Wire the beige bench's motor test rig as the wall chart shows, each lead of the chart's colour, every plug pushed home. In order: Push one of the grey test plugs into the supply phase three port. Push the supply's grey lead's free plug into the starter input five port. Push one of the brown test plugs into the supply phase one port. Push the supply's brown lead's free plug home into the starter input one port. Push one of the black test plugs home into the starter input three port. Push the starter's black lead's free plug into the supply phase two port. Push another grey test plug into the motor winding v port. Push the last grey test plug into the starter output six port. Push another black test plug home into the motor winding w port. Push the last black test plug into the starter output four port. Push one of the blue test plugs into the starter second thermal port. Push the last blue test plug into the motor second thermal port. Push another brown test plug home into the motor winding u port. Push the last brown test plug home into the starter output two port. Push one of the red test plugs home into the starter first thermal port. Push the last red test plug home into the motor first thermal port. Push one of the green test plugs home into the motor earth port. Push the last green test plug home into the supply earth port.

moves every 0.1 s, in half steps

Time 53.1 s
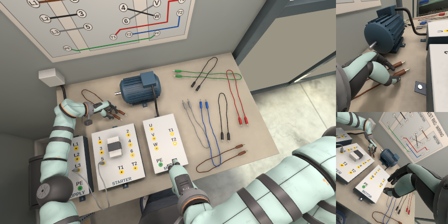C570 R511622245499600500474500596019t513524604i518555605m503555605e582563256 L445692311543587475450500414009t513476604i513445605m505464562e423640232

L508508493
L505504496500500500500
L503498497
Lt499500500
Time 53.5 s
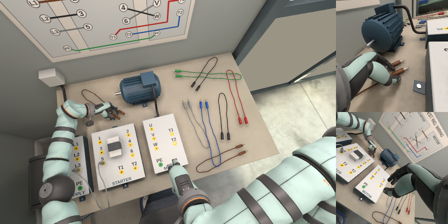C570 R511622244499600500474500596019t513524604i518555605m503555605e582563256 L446693311543587475449500414009t513477604i513445605m505464562e424641233

Lt499498500i500502500
Lt499496500i500504500
hold
Lt499496500i500504500
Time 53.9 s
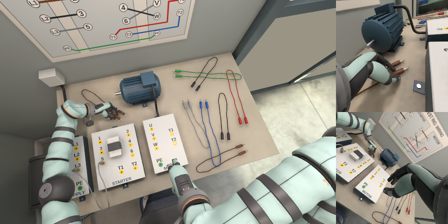C570 R511622244499600500474500596019t513524604i518555605m503555605e582563256 L446693311543587475449500414005t513474604i513448605m505464562e424641233

L503498497t499496500i500504500
Lt499496500i500504500
Lt499495500i500505500
Lt500494498i501506498
Lt501483493i503516493m500500498
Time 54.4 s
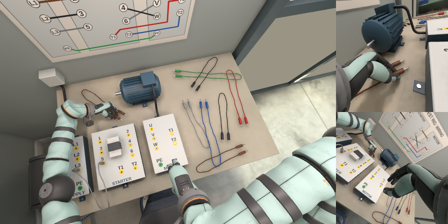C570 R511622244499600500474500596019t513524604i518555605m503555605e582563256 L446693311543587475449500414002t514472605i513451606m505464562e424641233

Lt502473487i505525486m500500497
Lt503471486i506526486
Li505526486m500500497
Lm500500497
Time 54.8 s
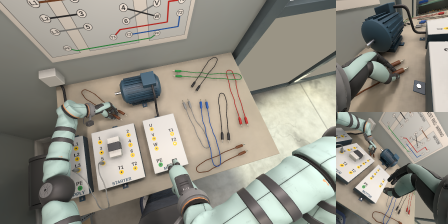C570 R511622245499600500474500596019t513524604i518555605m503555605e582563256 L446693311543587475449500414000t514471604i513452605m505464559e424641233

Lt502475489i505523488
Lt501483493i503517493m500500497
Lt500487496i502512496
Lm500500497
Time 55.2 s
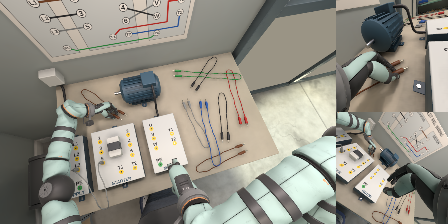C570 R511622245499600500474500596019t513524604i518555605m503555605e582563256 L446693311543587475449500414001t514471604i513452605m505463556e424641233

Lt501484494i503515493
Lt501481493i503519492
Lt502479491i504521490m500499498
Lt502476489i503523488
